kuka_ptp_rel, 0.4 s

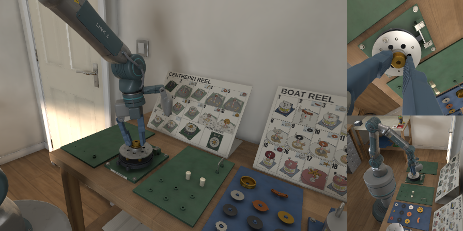R joints 59 7 125 -9 43 140, 228 -375 91, -4 -14 -99, -22 -97 14, 26. Torso joints 75. Base. Camera -368 -244 431, 86 -35 -37, -35 -93 7

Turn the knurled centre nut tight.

PTP_REL {A1 -0.48, A2 0.74, A3 -0.95, A4 -1.41, A5 2.36, A6 18.78}
GRIP(24.4)
